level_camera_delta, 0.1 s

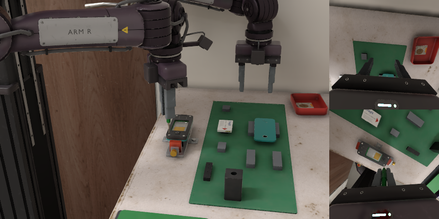R -7 398 840, 0 100 0, 37 0 -93, 13. L 224 431 1039, 0 100 0, 98 0 -20, 62. Base. Camera 496, -2 42 91, 100 4 0

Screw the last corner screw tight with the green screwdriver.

R500502499500560500487 L500500500500500500500 B500500500
